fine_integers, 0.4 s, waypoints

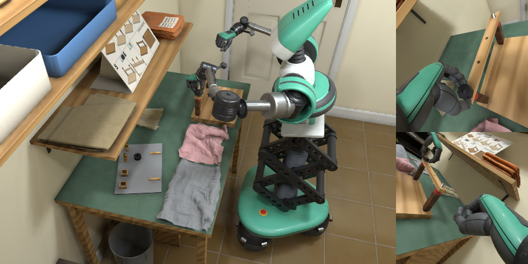R 477 -417 164, 31 41 -86, 53 68 51, 0, tips 35 65 102, 20 42 64, 5 40 64, -10 38 59, -22 37 55. L 503 2 176, 1 0 -100, -73 69 0, 29, tips 15 -23 124, 24 -69 125, 7 -67 125, -10 -43 57, -22 -42 51. Base. Camera 133 1469 1286, 18 -72 -67, -97 -25 0
47742,-41738,16376,9299,27247,7524,0,3498,6526,10199,2030,4220,6379,526,4026,6395,-969,3792,5917,-2164,3729,5485,50257,209,17612,-12384,28800,-22,2935,1545,-2328,12418,2373,-6857,12544,662,-6669,12542,-1006,-4294,5676,-2191,-4153,5134,0,0,0

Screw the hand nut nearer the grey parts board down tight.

47726,-41740,16325,9308,27248,7526,0,3477,6550,10275,2032,4219,6371,526,4027,6383,-948,3735,5931,-2118,3713,5506,50267,178,17559,-7586,30430,-26,1405,1542,-3334,12216,2368,-6376,12461,561,-6273,12342,-1006,-4294,5575,-2158,-4155,5127,-15,1,0
